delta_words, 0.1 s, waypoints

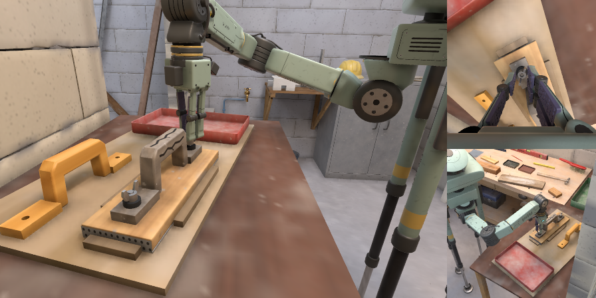R -71 182 554, 0 100 0, 76 0 -66, 22. Base. Camera 1169, 1 38 93, 100 -2 0

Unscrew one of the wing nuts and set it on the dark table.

R up 11 cw 32 open 16 B500500500
